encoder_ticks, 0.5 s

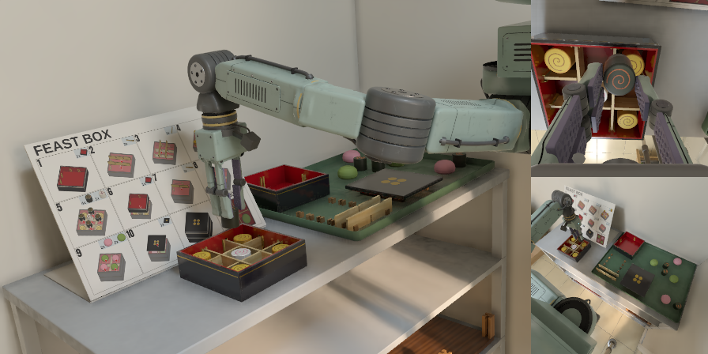R joints -92 100 79 91 -101 -101 -6, 601 379 114, 1 -1 -100, 8 -100 1, 33. Torso joints 618. Base. Camera -222 1027 458, 71 -64 -28, -69 -72 -10
999,3184,2943,3087,898,904,1982,33,618,0,0,2048

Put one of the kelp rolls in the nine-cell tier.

993,3172,2948,3044,923,902,2035,32,618,0,0,2048
